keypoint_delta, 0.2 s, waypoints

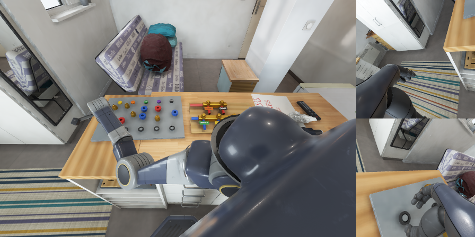R -394 579 471, 0 100 0, -64 0 77, 42, tips 15 18 124, 24 75 125, 6 75 125, -10 40 66, -21 39 60. L -507 486 -36, 0 100 0, 71 0 -71, 96, tips 15 12 123, 21 -106 124, 4 -106 125, -13 -107 122, -28 -104 102. Base. Head -45 48. Camera 1551, 0 74 67, 100 0 0

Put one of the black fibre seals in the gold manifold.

R501518500502500496497500503t500500500i500500500m500500500r500500500l501500500 L500500500 B500500500
